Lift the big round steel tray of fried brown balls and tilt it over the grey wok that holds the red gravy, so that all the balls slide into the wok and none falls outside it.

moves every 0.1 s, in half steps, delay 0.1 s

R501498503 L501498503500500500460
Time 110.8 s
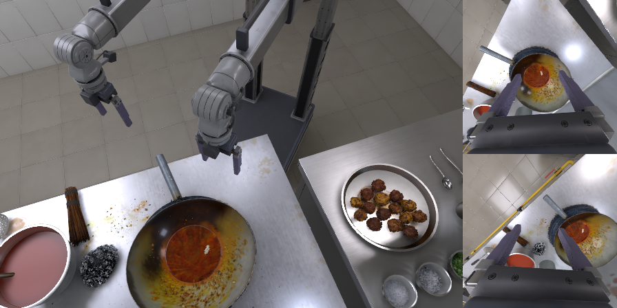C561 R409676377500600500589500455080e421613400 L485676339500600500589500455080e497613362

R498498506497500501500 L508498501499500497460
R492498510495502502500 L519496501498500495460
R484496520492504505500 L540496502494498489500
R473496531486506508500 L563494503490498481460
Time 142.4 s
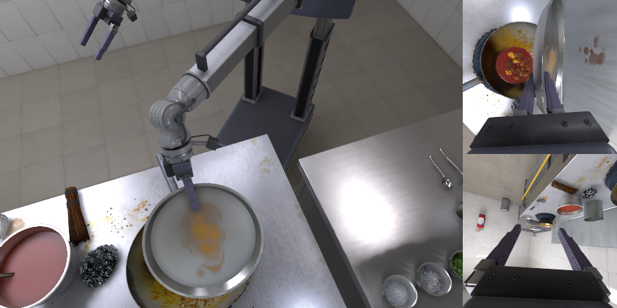C561 R379667436441557444569500428080e435631489 L470684315516584448524446420017e474631367

L575454494470480489500
L581452501470480489500
L588450506473478487500
L595450515475476486500
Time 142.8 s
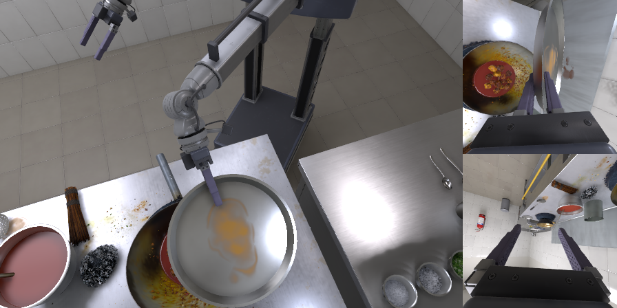C561 R379667436441557444569500428080e435631489 L487675314531569435530428437017e480631374

L598452523477474487500
L600454530479474488500
L602454537480474486500
L600458547483472487500
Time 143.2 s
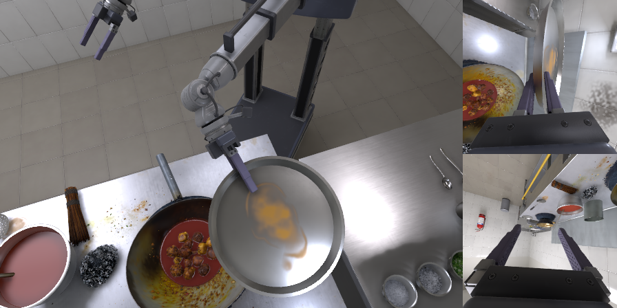C561 R379667436441557444569500428080e435631489 L507666319550555433533417456017e489631381

L599462555485472488500
L593466559490472488500
L589470564492472488500
L586472571493472491500
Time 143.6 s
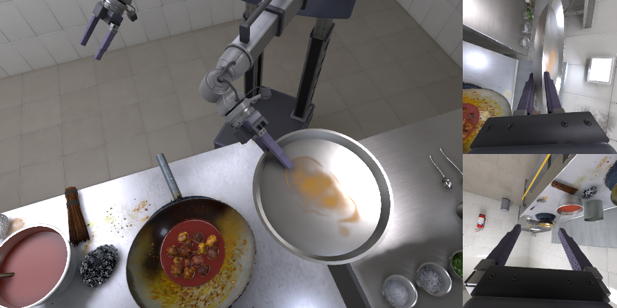C561 R379667436441557444569500428080e435631489 L528659330568545441533410470017e497631388

L583476579493474491500
L577480583494474493500
L572484585496474494500
L560488579498478495500
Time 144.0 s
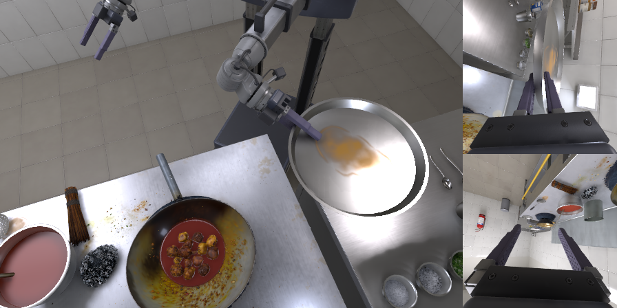C561 R379667436441557444569500428080e435631489 L545656347580539455534408481017e506631396

L548490570500482496500
L532492551499486497500
L518492531499492497500
L508494514
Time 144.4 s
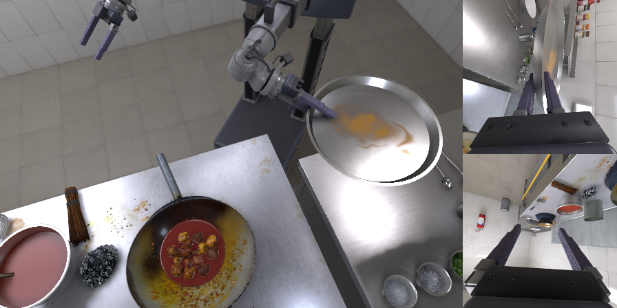C561 R379667436441557444569500428080e435631489 L554655359585538464535408485017e512631404

hold
hold
hold
hold
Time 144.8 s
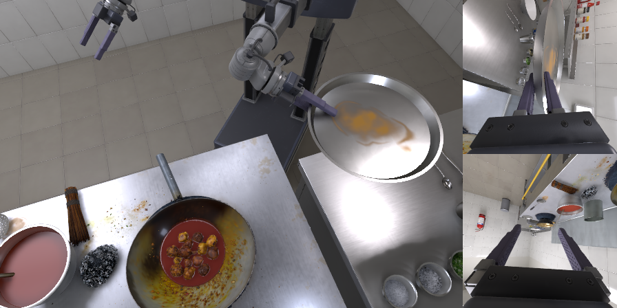C561 R379667436441557444569500428080e435631489 L555655361586538465535408486017e513631405

L500494500500498496500
hold
hold
L502494501497502497500
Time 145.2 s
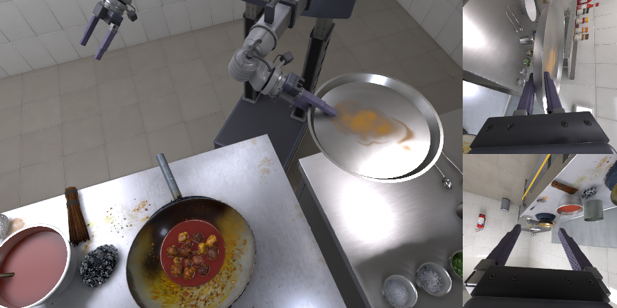C561 R379667436441557444569500428080e435631489 L554655361586538467535407485017e513631404

R502500501
R502504501 L501500503
R499510502 L499508502
R499518502e498518499 L500514500e499518497
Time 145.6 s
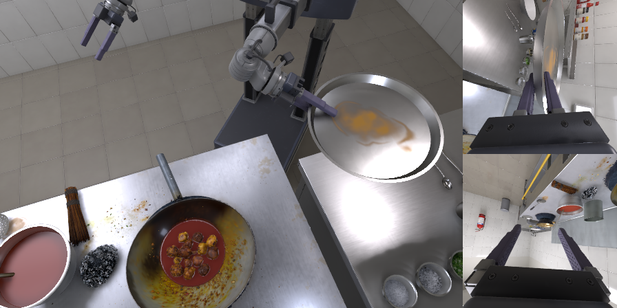C561 R380667436440557443569500428080e435632489 L555655361586537465535407486017e513632405

R500524500e498524499 L500520500e499524497
R500530500e501532498 L500528500e499532497
R500536500e501538498 L502534501e498538499
R502544501e501542498 L502540501e498542499
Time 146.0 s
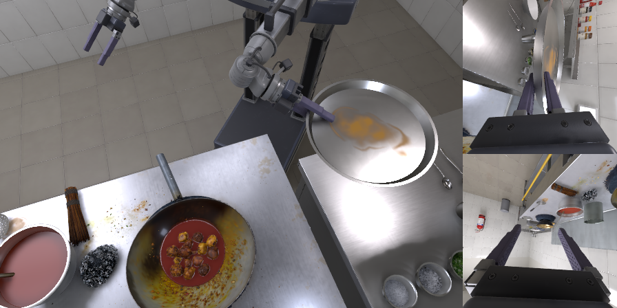C561 R379673436440557443569500428080e435637489 L554661361586538465535407486017e513637405

R502550501e499544497 L501546503e501544498
R500554500e497546497 L499552502e501546498
R499554502e495544496 L500550500e501544498
R499552502e499546497 L500548500e499546497
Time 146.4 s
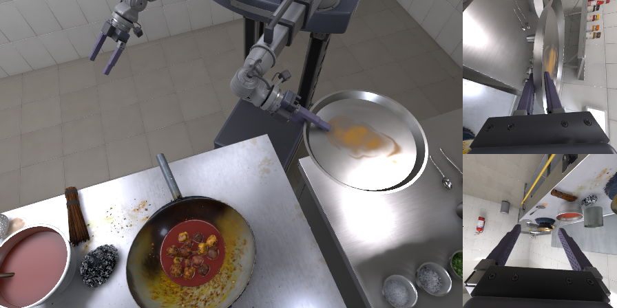C561 R379684436441558444569500428080e435647489 L555673361585539466536408485017e513647405

R502550501e499544497 L500546500e499544497
R502548501e501544498 L500544500e498544499
R502550501e498544499 L502546501e498544499
R500550500e498544499 L501546503e500544500
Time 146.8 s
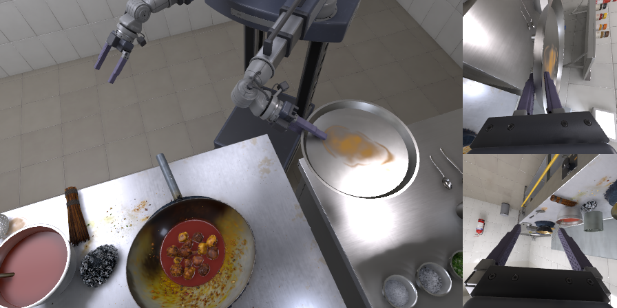C561 R379695436441559444569500428080e434657488 L554683361585539466536408485017e513657404

R500550500e498544499 L501544503e498544499
R499548502e500544500 L500544500e498544499
R499550502e500544500 L500546500e499544497
R500550500e500544500 L500546500e499544497
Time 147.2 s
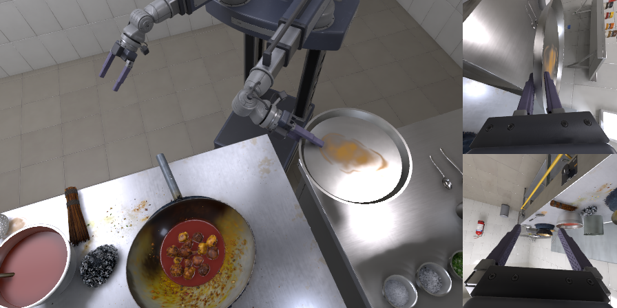C561 R379704436441559444569500428080e434667488 L555691361585539466536408485017e513667404

R502548501e500544500 L499544502e498544499
R502546501e502544501 L499542502e498544499
R502548501e500544500 L502544501e498544499
R500550500e499544497 L502546501e501544498
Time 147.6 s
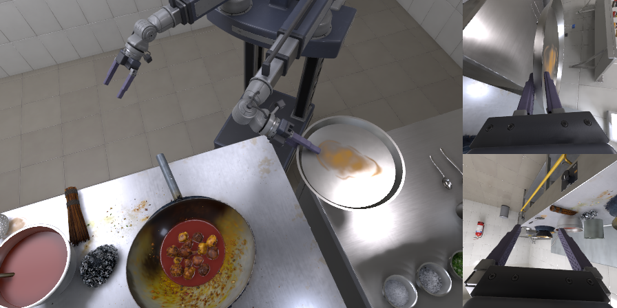C561 R379715436441559444569500428080e434677488 L554703361585539466536408485017e513677404

R500550500e498544499 L500546500e499544497
R499552502e498546499 L499546502e498546499
R499550502e498544499 L500546500e498544499
R500550500e500544500 L500546500e499544497
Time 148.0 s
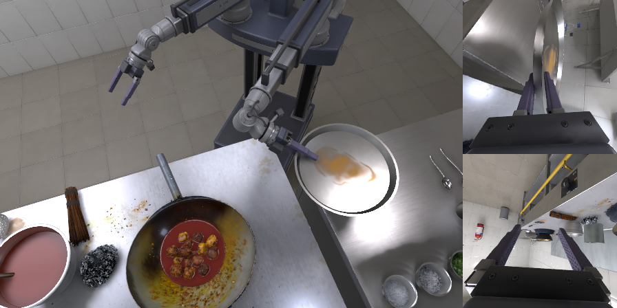C561 R379724436441559444569500428080e434687488 L555712361585539466537408485017e513687404

R502550501e501546498 L500546500e499546497
R502548501e500544500 L501544503e498544499
R500546500e500544500 L501542503e498544499
R500548500e500544500 L500544500e498544499
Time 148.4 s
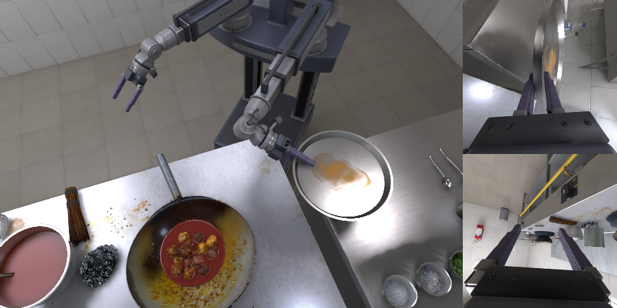C561 R379735436441559444569500428080e434697488 L555723361585539466536408485017e513697404

R500550500e498544499 L500546500e499544497
R502550501e500544500 L500546500e499544497
R501550503e500544500 L502546501e498544499
R499550502e500544500 L500546500e499544497
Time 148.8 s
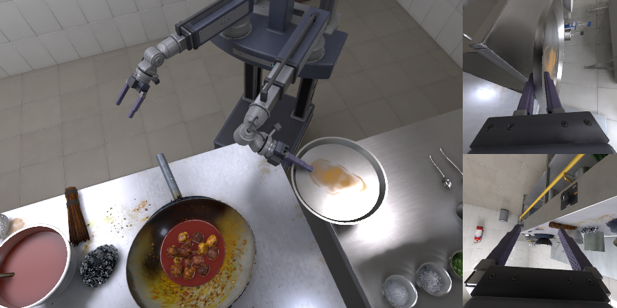C561 R379745436441559444569500428080e434707488 L555733361585539466536408485017e513707404

R500548500e498546499 L500544500e498546499
R500548500e501544498 L499544502e498544499
R502548501e500544500 L501544503e498544499
R500544500e502544501 L502538501e498544499
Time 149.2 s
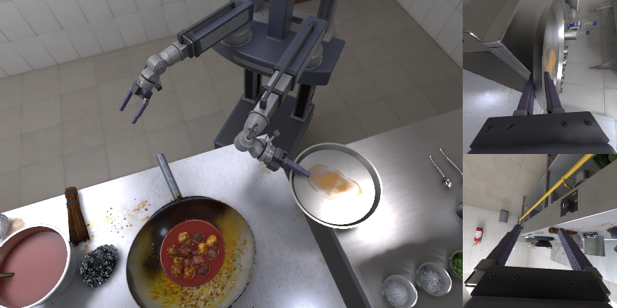C561 R379755436441559444569500428080e434717488 L555743361585539466536408485017e513717404

R500536500e503544503 L500532500e496544499
R500528500e503536503 L500524500e496536499
R501520503e502522501 L500516500e498522499
R501510503e500512500 L500508500e499512497
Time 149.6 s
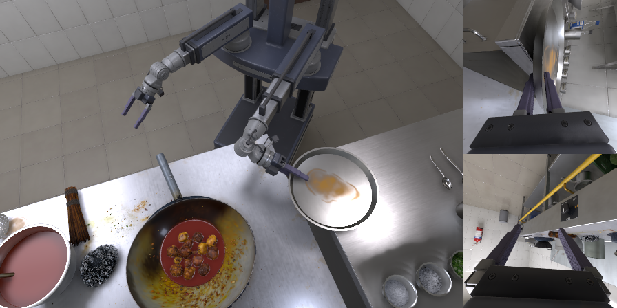C561 R379762436440557443569500428080e435726489 L555750361586537465534407486017e513726405

R500504500 L499504502
hold
R500498500
hold
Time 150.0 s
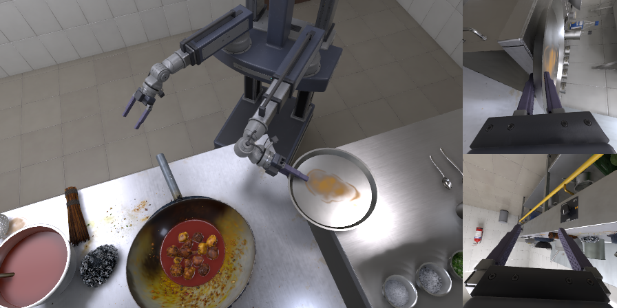C561 R379764436440557443569500428080e435728489 L555751361586536465534407487017e513728405

hold
hold
L500500500503500499529
L500500500504500501500
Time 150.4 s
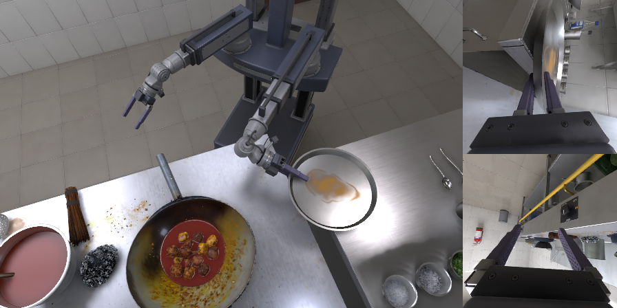C561 R379764436440557443569500428080e435728489 L555751361586536465534407487017e513728405

hold
L502502501
hold
hold
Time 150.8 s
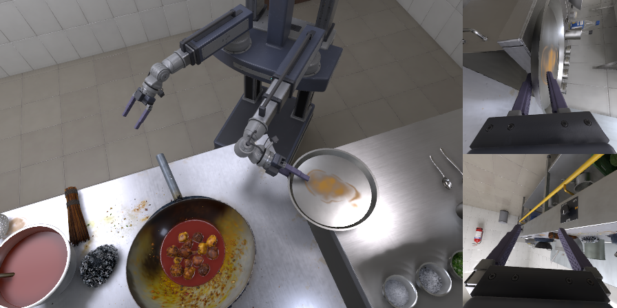C561 R379763436441557444569500428080e435727489 L555751361586537466534407486032e513727405

hold
hold
hold
L495496502
